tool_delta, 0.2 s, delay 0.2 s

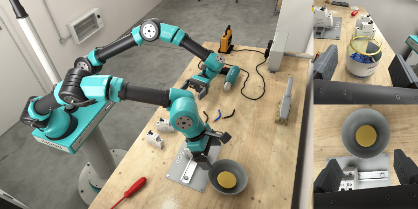R 95 681 461, 42 89 -19, -41 0 -91, 94. L 70 753 875, -63 7 -77, -77 0 63, 94. Camera 1735, -9 68 73, 99 13 0

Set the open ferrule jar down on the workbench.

R500500500500500500500 L552500461500500500500
